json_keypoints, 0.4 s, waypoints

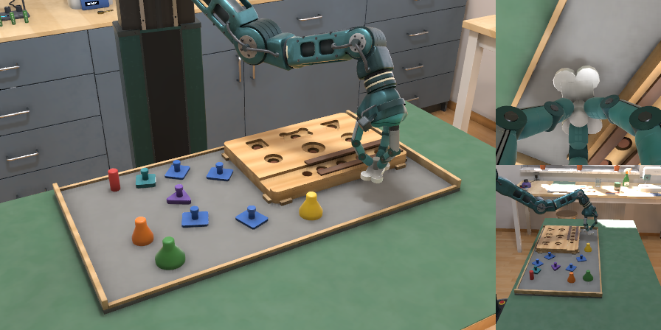R 588 313 96, 0 0 -100, -99 -13 0, 13, tips 0 -14 152, 13 8 152, -13 7 152. Base. Camera 1495 -284 699, -82 28 -50, 33 94 -2
{"arm": {"points": [587.1, 313.1, 216.1, 603.7, 315.4, 96.1, 571.3, 311.1, 96.0], "thumb": [0.0, -14.0, 152.1], "index": [13.1, 7.6, 151.7], "middle": [-12.8, 7.4, 151.9]}, "base": [0.0, 0.0, 0.000]}

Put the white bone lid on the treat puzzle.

{"arm": {"points": [587.5, 313.7, 285.7, 598.0, 315.2, 165.7, 577.8, 312.5, 165.6], "thumb": [0.0, -5.7, 148.2], "index": [2.6, 1.6, 146.3], "middle": [-1.0, 0.5, 145.4]}}
